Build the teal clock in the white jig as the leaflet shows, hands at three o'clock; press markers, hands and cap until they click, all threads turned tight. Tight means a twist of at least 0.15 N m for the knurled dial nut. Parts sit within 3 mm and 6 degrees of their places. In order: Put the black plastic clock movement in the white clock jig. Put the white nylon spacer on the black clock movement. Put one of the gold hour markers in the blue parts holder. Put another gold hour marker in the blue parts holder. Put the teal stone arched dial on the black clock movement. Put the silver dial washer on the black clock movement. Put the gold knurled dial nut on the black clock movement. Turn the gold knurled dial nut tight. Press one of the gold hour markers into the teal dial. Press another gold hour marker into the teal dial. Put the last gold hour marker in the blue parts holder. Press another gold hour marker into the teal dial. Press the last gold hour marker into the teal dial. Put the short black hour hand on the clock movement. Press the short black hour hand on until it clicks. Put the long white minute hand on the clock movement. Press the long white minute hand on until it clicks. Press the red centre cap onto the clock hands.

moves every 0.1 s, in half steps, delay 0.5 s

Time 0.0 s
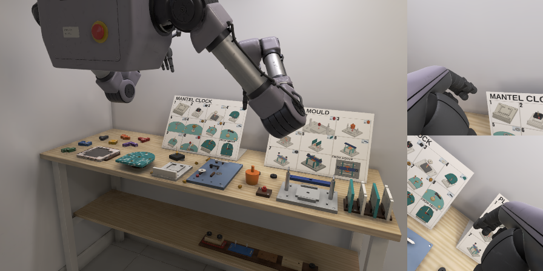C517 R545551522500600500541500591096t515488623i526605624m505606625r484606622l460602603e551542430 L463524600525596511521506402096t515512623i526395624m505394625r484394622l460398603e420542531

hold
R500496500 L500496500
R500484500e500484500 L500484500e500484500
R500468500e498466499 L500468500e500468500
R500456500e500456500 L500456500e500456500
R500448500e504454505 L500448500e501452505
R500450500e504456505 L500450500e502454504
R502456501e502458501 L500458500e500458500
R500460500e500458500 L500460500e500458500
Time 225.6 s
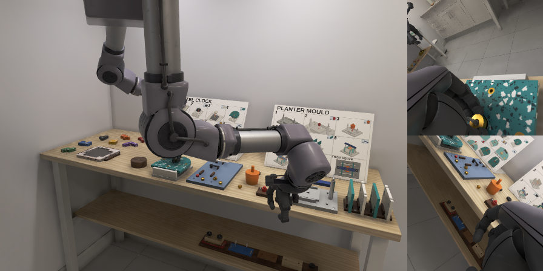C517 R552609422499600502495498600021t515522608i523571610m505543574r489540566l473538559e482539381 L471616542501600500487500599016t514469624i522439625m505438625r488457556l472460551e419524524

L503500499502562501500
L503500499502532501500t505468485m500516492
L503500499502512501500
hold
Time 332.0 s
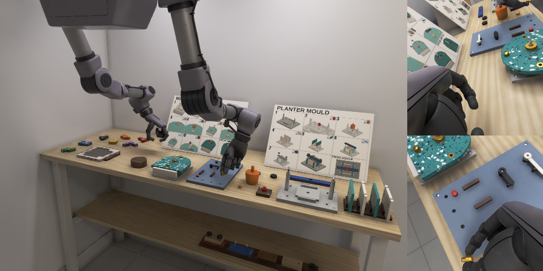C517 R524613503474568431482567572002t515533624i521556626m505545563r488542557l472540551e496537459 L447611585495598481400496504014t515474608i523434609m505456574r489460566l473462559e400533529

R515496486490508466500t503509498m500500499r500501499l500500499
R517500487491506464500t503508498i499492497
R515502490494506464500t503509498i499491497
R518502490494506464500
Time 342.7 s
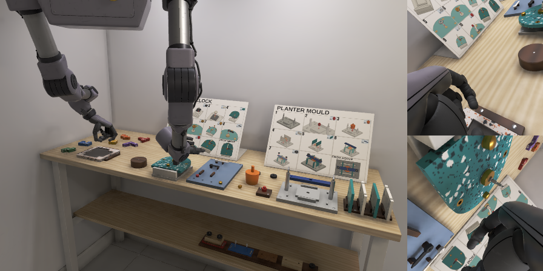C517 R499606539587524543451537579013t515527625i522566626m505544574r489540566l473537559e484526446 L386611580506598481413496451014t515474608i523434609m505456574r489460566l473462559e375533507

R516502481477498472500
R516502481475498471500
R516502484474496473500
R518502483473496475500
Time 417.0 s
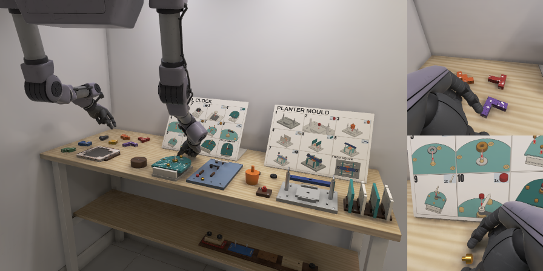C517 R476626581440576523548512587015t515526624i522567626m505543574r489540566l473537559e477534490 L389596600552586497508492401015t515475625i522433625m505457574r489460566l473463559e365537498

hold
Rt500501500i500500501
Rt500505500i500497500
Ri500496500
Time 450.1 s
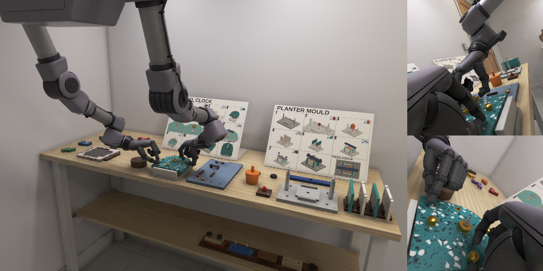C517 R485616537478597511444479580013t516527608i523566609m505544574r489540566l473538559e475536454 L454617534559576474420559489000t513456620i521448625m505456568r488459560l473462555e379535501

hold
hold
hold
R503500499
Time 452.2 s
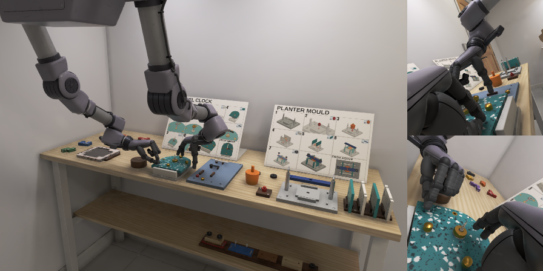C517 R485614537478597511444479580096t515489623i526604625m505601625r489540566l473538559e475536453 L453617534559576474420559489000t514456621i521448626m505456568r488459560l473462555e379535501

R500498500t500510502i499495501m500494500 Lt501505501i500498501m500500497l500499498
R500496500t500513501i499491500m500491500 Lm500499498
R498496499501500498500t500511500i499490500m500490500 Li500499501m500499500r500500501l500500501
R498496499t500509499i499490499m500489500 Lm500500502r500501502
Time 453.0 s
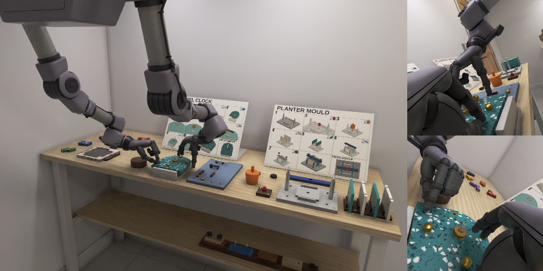C517 R485613537479597511444479580080t515501625i525594626m505598625r489540566l473538559e474536452 L454617534559576474420559489000t513457620i521448626m505455565r488458558l472461553e379535501

R499494497t500510500i499489500m500489500 Lt501506502i500496502m500500497r500499497
R499494497501500498500t500509500i499489500m500489500 Lm500500499r500500499l500500499
R500494500t500509500i499489500m500489500 Lm500500502r500501501l500501501
R500494500501500498500t500510500i499489500m500489500 Lt501500500i500504498m500500503r500501503l500501502
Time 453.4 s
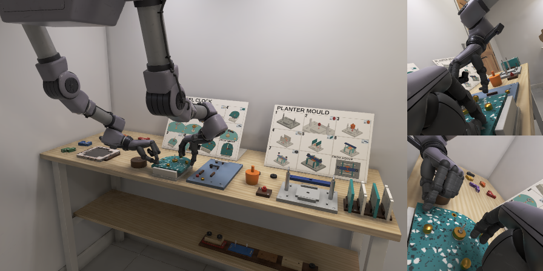C517 R485612536479597511444479580057t515512625i524582626m505584625r489540566l473538559e474537451 L453617534559576474420559489000t511454619i520452624m505456566r488458559l472461554e379535501

R501494498t500510500i499494500m500494500 Lt501493498i499511495
R500492496501500498500t500504500i500495500m500494500 Lt502488495i499515492m500500499r500499500l500499500
R500494496t500501500i500499500m500499500 Lt502493497i499509495m500500497r500499497l500499498
R499494497501500498500t500505498i500495499m500495499r500500499 Lt501503501i500500501
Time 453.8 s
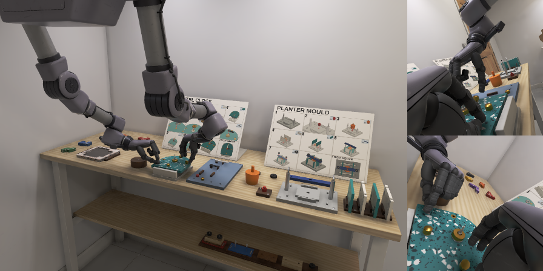C517 R485611536480597512444478580028t515525625i522567626m505569626r489540566l473538559e473537450 L454617534559576474420559489000t513457620i521448626m505456565r488458557l472461552e379535501

R501494498502502497500t500502500i500499500m500498500r500500501 Lt501506502i500496502m500499498
R499494497t500505499i500497499m500497499r500500499 Li500497502m500500501r500500501l500501501
R499496497501500498500t501508498i500496499m500496499r500500498l500500498 Lm500500503r500501503l500501502
R499498497502500497500t500499500i500501500m500501500r500500501l500500501 Lt501497499i499507497m500501504
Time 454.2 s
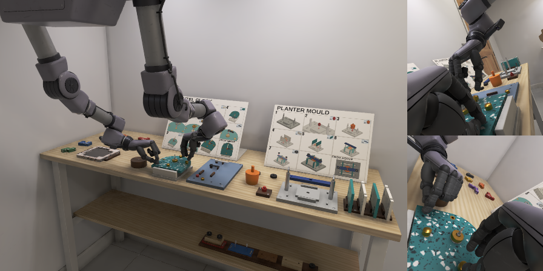C517 R485610535481597513443478579016t515531625i522561626m505562626r489540566l473538559e473537448 L453617534559576474420559489000t511454619i521452623m505456565r488458558l472460553e379535501

R500500496m500501501r500500501l500500501 Lt503489496i499516492m500500501
R500500496501500498500l500500501 Lt503488495i499516491m500500499r500499499l500499499
R501498498501500498500m500501500 Lt502497500i500504498m500500497r500499497l500499498
R499498497501500498500 Lt502505502i501496502m500500497
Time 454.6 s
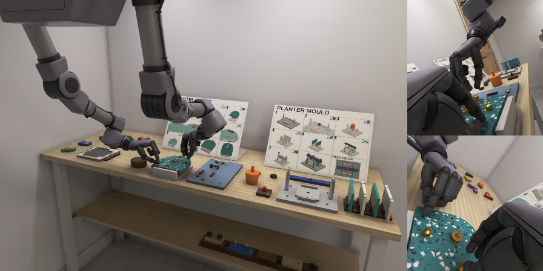C517 R485608535483597514443478580007t515537623i521558625m505559625r489540565l473538559e471538446 L454617534559576474420559489000t512457620i521447626m505456565r488458557l472461553e379535501

R499500497501500498500 Lm500499499r500500499
R499500497501500498500 Lt501505501i500498501m500500502r500501502l500501501
R499502497501500498500 Lm500500503r500501503l500501502
R499502497501500498500 Lt501497499i499507497m500501503r500501503
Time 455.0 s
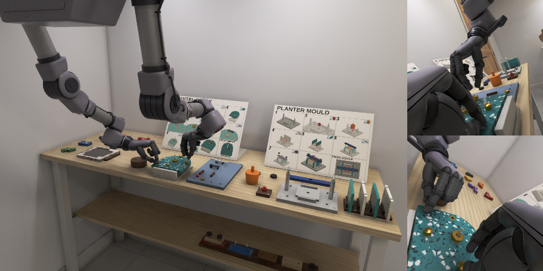C517 R486608534485598515443479580012t515534624i522560625m505560626r489540566l473538560e471538445 L454617534559576474420559489000t511454619i520452623m505456565r488458558l472460552e379535501

R499502497501500498500 Lt502489496i499514493m500500501r500500501
Lt502488495i499515492m500500498r500499498l500499499
R501502498501502498500 Lt502497499i500504498m500500497l500499498
R501504498 Lt501506502i500496502m500500497r500499497
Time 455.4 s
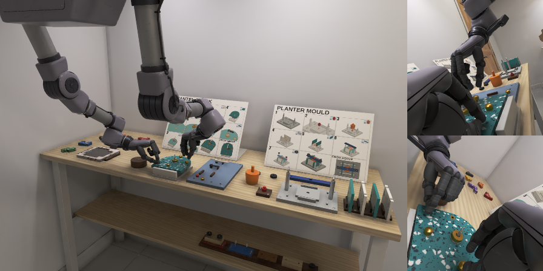C517 R485608534486598516443479579012t515533624i522560625m505561625r489540566l473538560e470538444 L454617534559576474420559489000t512457620i521448626m505456565r488458558l472461553e379535501

Li500496502m500499499r500500499
R500504500 Lm500500502r500501501l500501501
Lt501500500i500503499m500500503r500501503l500501502
R500502500t500501500i500498500m500498500 Lt501493497i499511495
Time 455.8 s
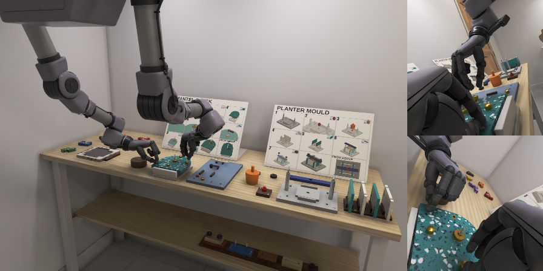C517 R486609533487598517443479580012t515533624i522560625m505561625r489540566l473538560e469538443 L454617534559576474420559489000t511455619i521451624m505456564r488458557l472460552e379535501

R500502500t500504500i500495500m500495500 Lt502488495i499515492m500500499r500499500l500499500
R500504500 Lt502493497i499509495m500500497r500499497l500499498
R500504500t500504500i500495500m500495500 Lt502502501i500498501
R500504500t500504500i500495500m500495500 Lt502506502i501495503m500499498
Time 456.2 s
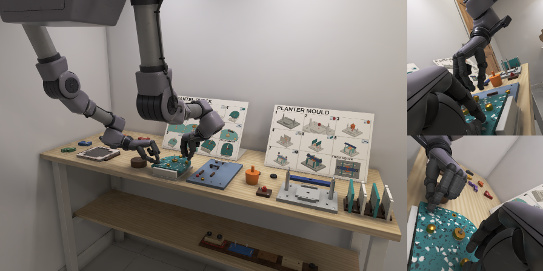C517 R486609533487598517443479580012t515533624i522560625m505561625r489540566l473538560e469538443 L454617534559576474420559489000t512457620i521448625m505456565r488458558l472461553e379535501

R500504500i500495500m500495500 Lt501506502m500500501r500500501l500501501
Rt500504500 Lm500500503r500501503l500501502
R500504500t500504500 Lt501500500i500504498m500501504r500501504l500501503
Rt501506498i500496498m500497498 Lt502492498i499512494r500501502l500500501
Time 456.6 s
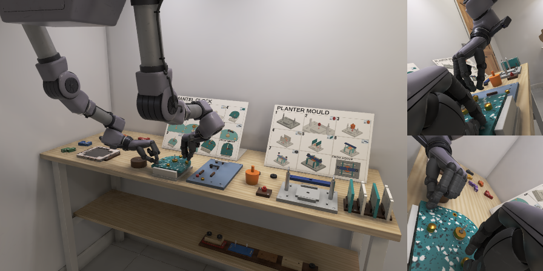C517 R485610533487598517443479580003t515537624i521555625m505556625r489540566l473538560e470538444 L453617534559576474420559489000t511455619i521451624m505456564r488457557l472460552e379535501

R500504500t502519492i499489495m500491495r500500498l500500498 Lt503487495i499516491m500500499r500500499l500500499
Rt501510497i499494498m500495498r500500497 Lt501492497i499510495m500500497r500499497l500499498
R501502498t501503499i500497499m500499500r500500497l500500497 Lt501502501i500500501l500499498
R500502500r500500497 Lt501506502i500496502m500499498r500499498
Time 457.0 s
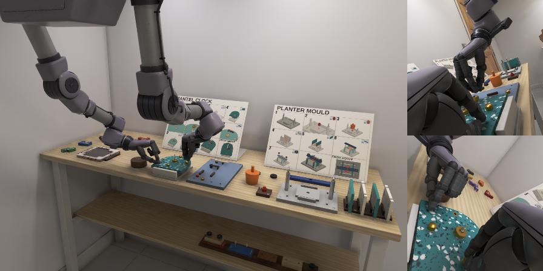C517 R486611533487598517443479580000t515540625i521552626m505551625r489540566l473538560e470538444 L454617534559576474420559489000t512457620i521448626m505456566r488458559l473461553e379535501

Rt500502499i500497499r500500497l500500498 Lm500500501r500500501l500500501
R500502500t500503499r500501498l500501498 Lm500500502r500501502l500501502
Lt501496499i499507497m500501503r500501503
Lt502489496i499514493m500500501r500500501
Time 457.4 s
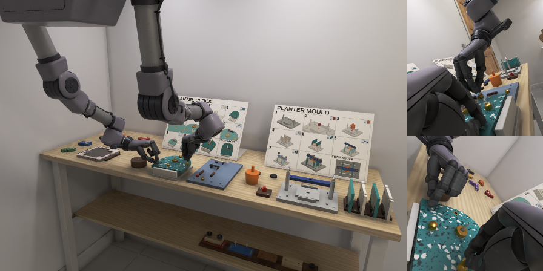C517 R486611533487598517443479580000t515542624i521551626m505549624r489540563l473538557e470538444 L453617534559576474420559489000t511455619i521451624m505456564r488458557l472460552e379535501

Li499514493m500499499r500499499l500499499
Lt502498500i500504499m500500497r500499497l500499498
R500504500 L498504499t501506502i500496502m500500497
R497508501 L497506498i500496502m500500499r500500499
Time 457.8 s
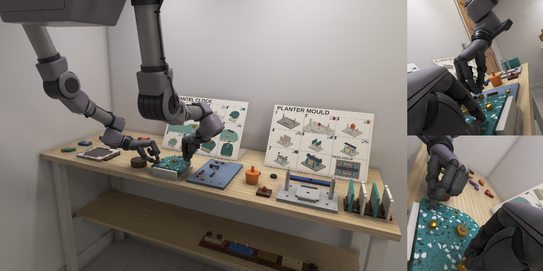C517 R486612533487598517443479580000t515541624i521551626m505549625r489541561l473538555e470538444 L454617534559576474420559489000t512456620i521450625m505456566r488458559l473461553e379535501

R496510502t501511496i499494498m500495498 L497506498m500500502r500501502l500501501
R495510504t503525488i499486494m500489494 Lt502491496i499515492m500500504r500501503l500501502
Rt506537478i498479489m500482489r500501498l500501499 L497504498t504479488i498529481m500500502
Rt506536478m500484489r500501497l500501498 Lt505473483i498532475m500500499r500500499l500499500
Rt505533479 Lt505480489i498524484m500500497r500499497l500499498
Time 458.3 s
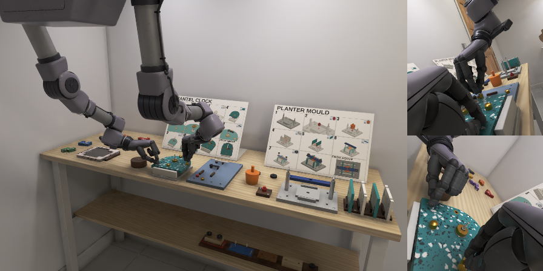C517 R486612533487598517443479580000t515541624i521551626m505549625r489541561l473539555e470538444 L453617534560576474420559489000t512454619i521449625m505456563r488457556l472460552e379534502

Rt504524485i499484492m500489493r500501497l500501498 Lt505493498i499511494m500500498r500499498
Rt502516491i499488495m500493496l500501498 Lt505499502i500502501m500501500l500500499
Rt501507495i499493497m500497498r500501498l500501498 Lt505502504i500498503m500501501r500501502l500501501
Rt500499499i500497499m500501501r500501498l500501498 Lt504505504i500495503m500501502r500501503l500501502
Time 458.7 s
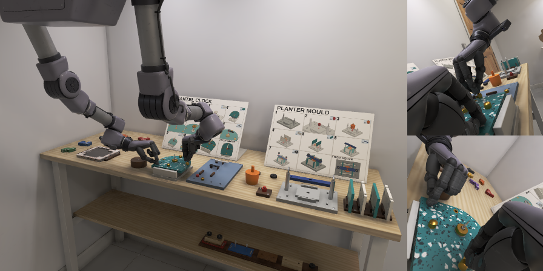C517 R486612534488598517443479580000t515546622i521552626m505546624r488542560l473539554e470538445 L454617533560576474420559489000t511448616i520456621m505456566r488458559l473461553e379534502

Rt499496500i500500501m500504502 Lt504510506i501491505m500501503r500501503l500501503
Rt499497500r500500501l500499501 Lt503511505i501489505
Rr500499503l500498503
Rr500498504 Lt503509503i501490505
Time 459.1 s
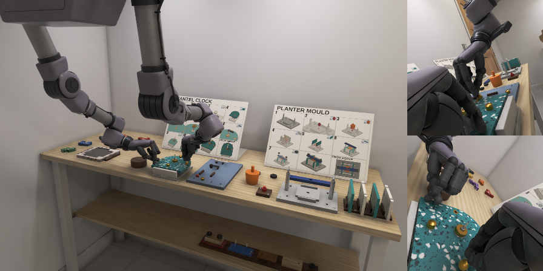C517 R485613534487598517443479580000t515546621i521552626m505547623r488543556l472540551e470538445 L453617534560576474420559489000t511445616i520463618m505455565r488457557l472460552e379535501

Rr500498503l500499503 Lt502508503
Rr500499502
Rt499499501i500499500m500499500r500500502 Li501490505
R501500498i500498499 Lt501507502
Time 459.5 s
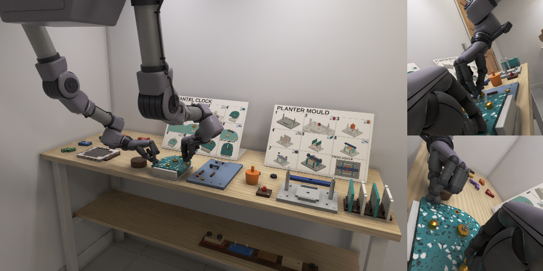C517 R485613534487598517443479580000t515542621i521553626m505550625r488543555l472540551e470538445 L452617534559576474420559489000t511449619i520461620m505456568r488459560l473461554e379535501

R499500497r500500501
R498502496 Lt501507502
R497502498t499500500 Lt501507502i501491504
R497502498
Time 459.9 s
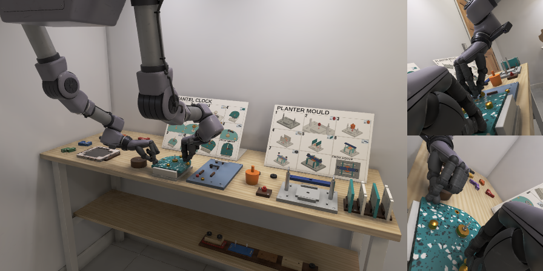C517 R485613534487598517443479580000t514542621i521553626m505551625r488541559l473539554e470538445 L452617534559576474420559489000t510450619i520461620m505456568r488459560l473461555e379535501

Rm500499499 Lt500507502
R498502496i500501500
Lt500506502
hold
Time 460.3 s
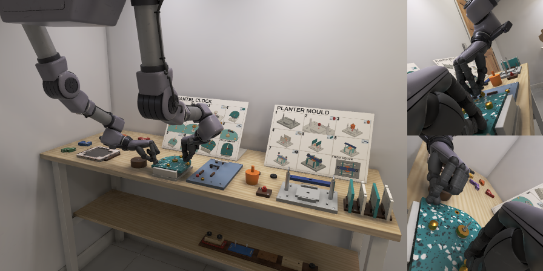C517 R484613534487598517443479580000t514542622i521550626m505550626r488541560l473539554e469538445 L453617534559576474420559489000t510451619i520458622m505456568r488459560l473461555e379535501

Lt501502501i500496502m500500501r500501501
Lt502502502r500501502l500501501
L502504497t503501502i500497501m500500502
L501502498t504502502
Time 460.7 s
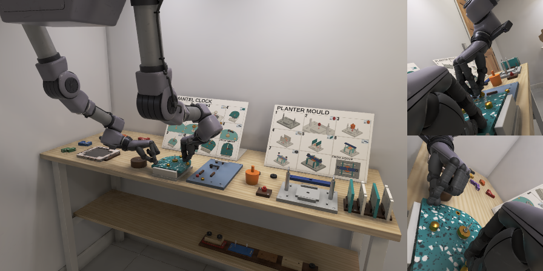C517 R484613534487598517443479580000t514541622i521550625m505550625r488541560l473539554e469538445 L453617534559576474420559489000t509453619i520457623m505456568r488459560l473461555e379535501

L500500500t504502502l500500501
Ri500502500m500498499 L498498499t504500502i500499501
Rt500499500 L498498499
L498496499t505499501i500501500m500500499
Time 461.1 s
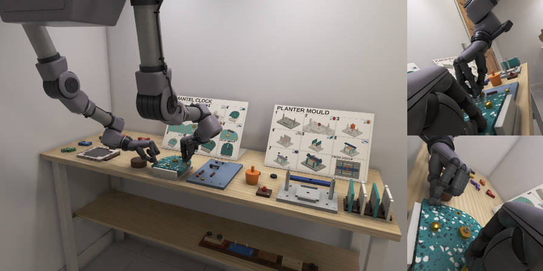C517 R484613534487598517443479580000t514542622i521550625m505550625r488541560l473539554e469538445 L453617534559576474420559489000t509452619i520456623m505456569r489459561l473462555e379535502

L500494500t504502502i500498501
Rt499500500 L501494498l500500499
L501492498t504503502i500497501m500500501r500500501l500500501
L500492500t505505503i500496502m500500502r500500502
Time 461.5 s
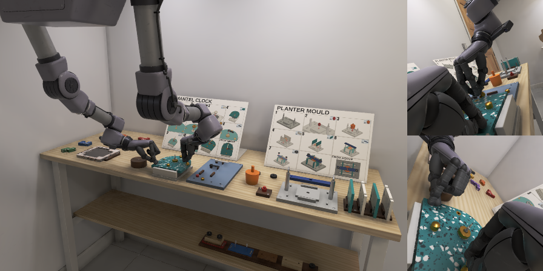C517 R484613534487598517443479580000t514542622i521550626m505550625r488541560l473539554e469538445 L453617534559576474420559489000t510452621i520456623m505456570r489460562l473462556e379535501

Lm500500503r500500503l500500502
Lt504505502i500495501m500500503l500500502
R500500500 Lt504501500i500499500m500500501r500500501l500500501
Lm500500498r500500498l500500499
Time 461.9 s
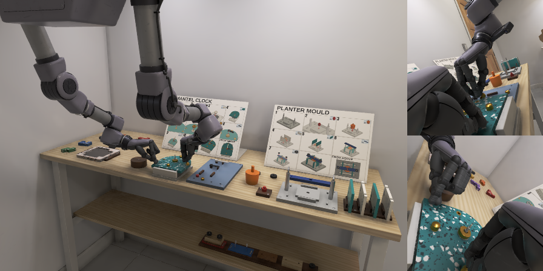C517 R484613534487598517443479580000t514541621i521550625m505549625r488541560l473539554e469538445 L453615534559576474420559489000t510451621i520455624m505456570r489460562l473462556e378536498

Lt503502501i500499501m500500497r500500497l500500498
Lm500500497l500500498
L500490500t502506501i500496502m500500499r500500499
L500478500t501512501i501489503m500500502r500500502l500500501
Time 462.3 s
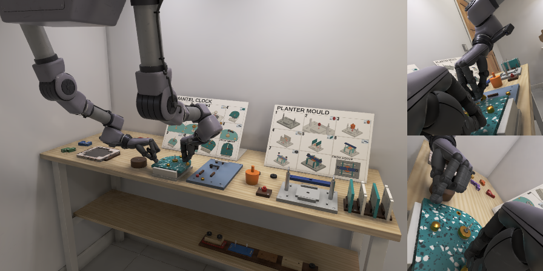C517 R484613534487598517443479580000t514541621i521550625m505549625r488541560l473539554e469538445 L452615534559576474420559489000t511451622i520454624m505456573r489460565l473462558e378536498

L501482498t500517501i502481504m500500504r500500504l500500503
L501492498t500517502i502483503m500500504
Lt502512502i501487501
Ri500501500 Lt503504501i501494499
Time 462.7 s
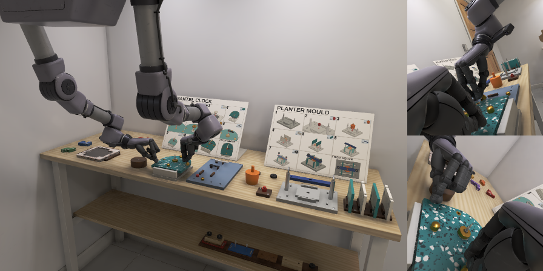C517 R484613534487598517443479580000t514541622i521550625m505549625r488541560l473539554e469538445 L452615534559576474420559489000t510451622i520454624m505456570r489460562l473462556e377536497

Li500497498
Li500499499
hold
R500502500 Lt501499501
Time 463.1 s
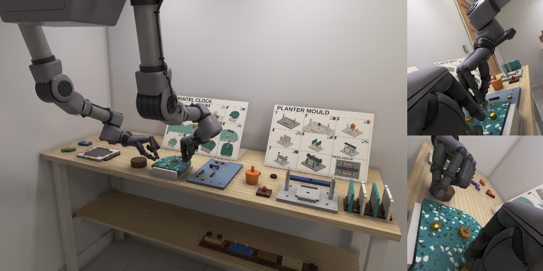C517 R484613534487598517443479580000t514541622i521550625m505549625r488541560l473539554e469538445 L453612534559576474420559489003t510467623i521442628m505456573r489460566l473462559e376537494

R500504500499504502500
R501502498499508506500
R501502498498512511500 L500500500t501499500i500501499
R503502499497516512500t501511496i500496498m500494497l500500501 Lt501500500
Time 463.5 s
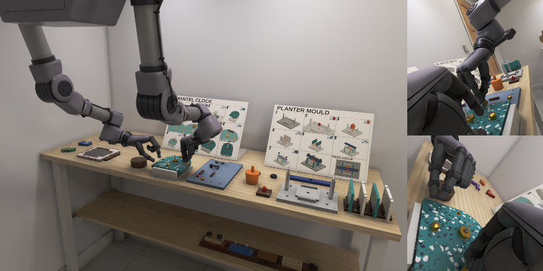C517 R484613534487598517443479580000t513541622i521550625m505549625r488541560l473539554e469538445 L453612534559576474420559489007t513469623i522438626m505456574r489460566l473462559e377537494

R503502499496518514500t503525488i499489494m500487492l500499500
R503502499498520515500t505533481i499484491m500483489r500501497l500501498
R504500500498522515500t504524487i499489494m500487492
R502500501500522516500t502514493i499493497m500491495l500501498
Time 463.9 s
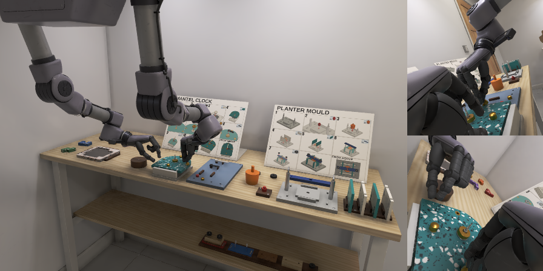C517 R484613534485597517447478582000t513541622i521550625m505549625r488541560l473539554e469538444 L453612534559576474420559489006t514468624i522438626m505456574r489460566l473462559e377537494

R502500501500522516500t501505497i500498499m500496498r500501498l500501498
R503502499500520516500t500496500i500502501m500499500r500501498l500501498
R503500499501520514500t500495501i500502502m500501501r500501498l500501498
R503500499501518514500r500499501l500499501
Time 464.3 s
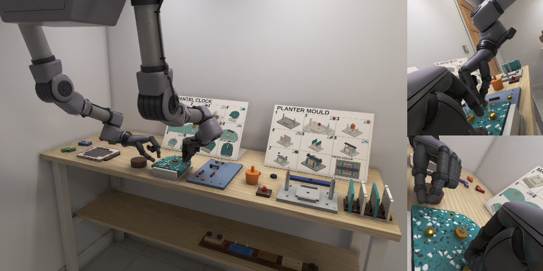C517 R484614534477596517462475589000t513545620i521549625m505548624r488542559l473539553e470538443 L453612534559576474420559489006t515468624i522439625m505456574r489460566l473462559e377537494

R501500498502514513500i500499500r500499502l500499502
R503502499501512510500t499501499i500496498m500499499r500498504l500499503
R500502500501508505500t501516493i499489495m500491495l500499502
Rt503529484i499482491m500485490r500500501
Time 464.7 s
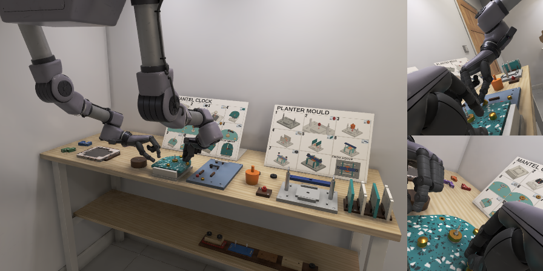C517 R484613534468592522482472594000t514542620i521553626m505549625r488543556l472541551e471538440 L453612534559576474420559489006t515468624i522439625m505456574r489460566l473462559e377537494

Rt504529482i499482490m500484489r500501498l500501498
Rt503521488i499487494m500489493l500501498
Rt501512493i499492497m500493496r500501497l500501498
Rt500504497i500497499m500497499l500501498
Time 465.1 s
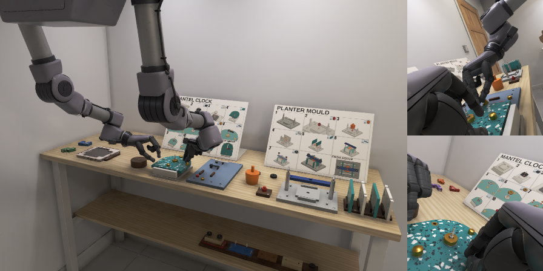C517 R485613534463590525492470595000t514542620i521551626m505549625r488542559l472539553e471538438 L453612534559576474420559489006t515468624i522439625m505456574r489460566l473462559e377537494

Rt499496500i500501501m500501501r500501498
Rt499494501i500503501m500502501
Ri500502501m500502501r500499501l500499501
R500496500r500499503l500499503
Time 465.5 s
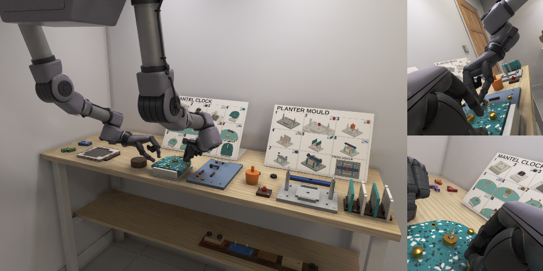C517 R484613534463589526492470595000t514545619i521550625m505548624r488542557l472540552e471538438 L453612534559576474420559489006t515468624i522439625m505456574r489460566l473462559e377537494

R499492502t500503499i500498499m500497499r500498504l500498504
R499488502t502520492i499489495m500490494
R501484503t505533483i499481490m500483489r500500501l500500501
R500478500t500487503i500504501m500503501r500499507l500499506
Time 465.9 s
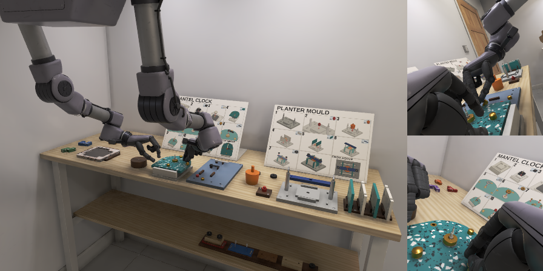C517 R484613534463589526492470595000t513541619i521551626m505549625r488543555l472541550e471538438 L453612534559576474420559489006t515468624i522439625m505456574r489460566l473462559e377537494

R500468500t500488503
R500464500t500489503i500505502
R501464498t500495502
R499476497t501498501i500500501
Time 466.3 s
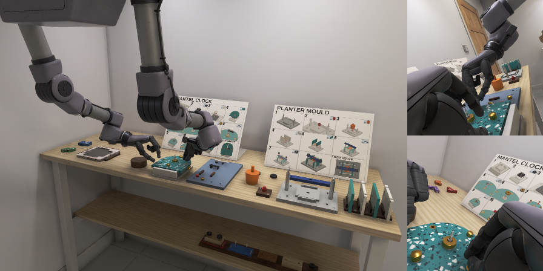C517 R484611534463589526492470595000t513543619i521548625m505549625r488541559l473539554e471538438 L453612534559576474420559489006t515468624i522439625m505456574r489460566l473462559e377537494

Rt501499501i500499500
R500498500t501500501i500498499
Rt501499501i500497499m500498499
Rt503515495i499490496m500491495r500500498l500500498
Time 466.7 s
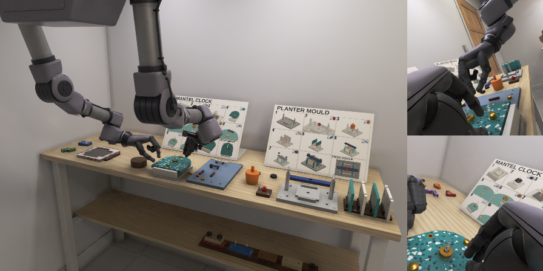C517 R484604534463589526492470595004t512533622i521553626m505551626r489540566l473538560e469538434 L453612534559576474420559489006t515468624i522439625m505456574r489460566l473462559e377537494

Rt502513496i499494498m500490494
Rt501500501i501511503m500490491
Rt500478505i503530505m500490475r500500501
Rt497460504i505551501m500495460l500500501
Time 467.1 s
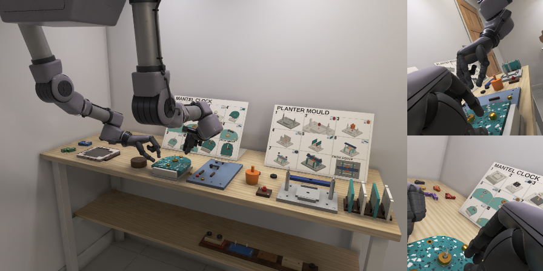C517 R484602534463589526492470595004t514532623i521551626m505551626r489540566l473538560e469538434 L453612534559576474420559489006t515468624i522439625m505456574r489460566l473462559e377537494

Rt498458500m500502463r500500502
Rt500470497
Rt502484497i501512497l500500501
Rm500502497
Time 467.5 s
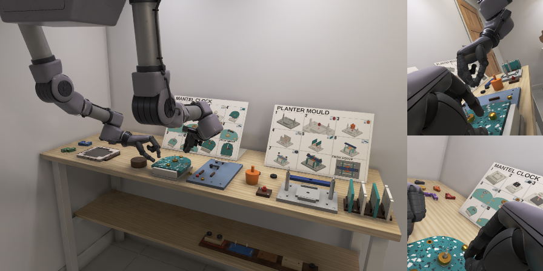C517 R484602534463589526492470595000t515536623i521553626m505543619r489540564l473538558e469538434 L453612534559576474420559489006t515468624i522439625m505456574r489460566l473462559e377537494

Rm500502497
hold
hold
hold
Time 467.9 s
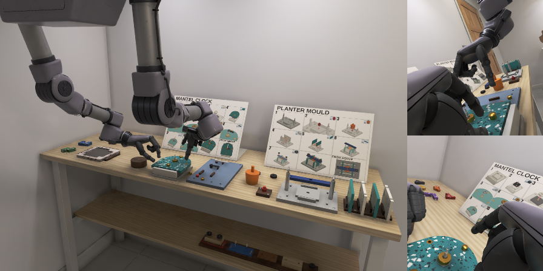C517 R484602534463589526492470595063t514492624i525599627m505541578r489540566l473538559e469538434 L453612534559576474420559489006t515468624i522439625m505456574r489460566l473462559e377537494

R498502499503496495500t500507502i500498501
R499502497508492491500t500511502i499495501
R499504497512486488500t500513501i499491500
R500506496514480485500t500512498i499490500
R499506497516478481500t500510493i499490497
